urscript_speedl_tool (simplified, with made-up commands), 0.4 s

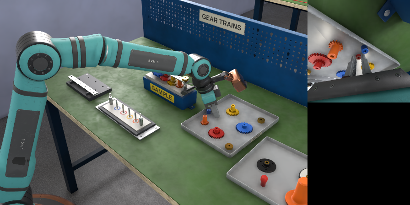R 210 813 1104, 36 93 -1, 1 0 100, 16. Camera 834, -3 56 83, 100 5 0

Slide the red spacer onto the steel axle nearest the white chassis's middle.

speedl(in_tool([0.005, 0.002, -0.159, -0.05, 0.00, -0.12]), a=5)
rq_move(255)
